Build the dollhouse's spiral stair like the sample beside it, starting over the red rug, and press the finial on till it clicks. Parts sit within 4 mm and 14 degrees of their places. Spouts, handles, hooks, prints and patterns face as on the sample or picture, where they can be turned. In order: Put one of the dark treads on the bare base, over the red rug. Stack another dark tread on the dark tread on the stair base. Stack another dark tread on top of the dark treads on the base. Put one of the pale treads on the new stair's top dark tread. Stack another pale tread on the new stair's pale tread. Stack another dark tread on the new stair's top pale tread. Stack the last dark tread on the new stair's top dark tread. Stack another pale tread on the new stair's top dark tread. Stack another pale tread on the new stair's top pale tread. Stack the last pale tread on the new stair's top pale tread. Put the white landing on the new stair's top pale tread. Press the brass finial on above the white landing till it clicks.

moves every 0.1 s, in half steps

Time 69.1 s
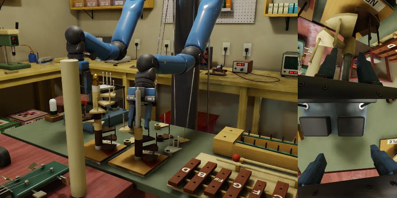C515 R425570539500600500588500452094e459533608 L491581466488580441598500481042e546536565

L508460532500506500500
L513454554500518500500
L515456568500528500500
L515472565501534498500
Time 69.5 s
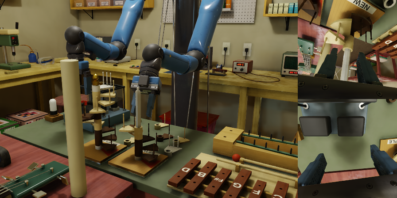C515 R425570539500600500588500452094e458533608 L493572477481580443595500469042e552542573

L512488556501536498500
L510500549500538500500
L505508545500538500500
L500512541500538500500
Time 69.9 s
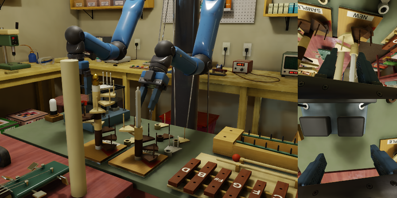C515 R425570539500600500588500452094e459533608 L496571488466580450582499443042e559546580

L497512539502538501500
L496514537502536501500
L493514535500536500500
L489516533500538500500
